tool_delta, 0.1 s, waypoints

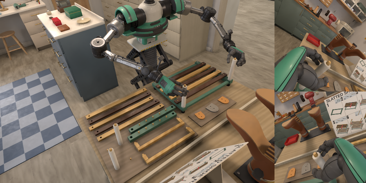R 180 659 766, 84 52 14, 16 1 -99, 42, tips 15 18 124, 24 75 125, 7 76 125, -10 40 66, -22 39 60. L 524 664 978, -57 26 -78, -81 0 59, 42, tips 15 -19 124, 24 -75 125, 7 -75 125, -10 -40 66, -21 -39 59. Base. Camera 839, -7 65 76, 99 11 0

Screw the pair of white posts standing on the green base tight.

R499501500502504500500i500500500m500500500r500501499l501501499 L499499501506503499499t501500500i500500500m500500500r500499498l501500499 B500501500
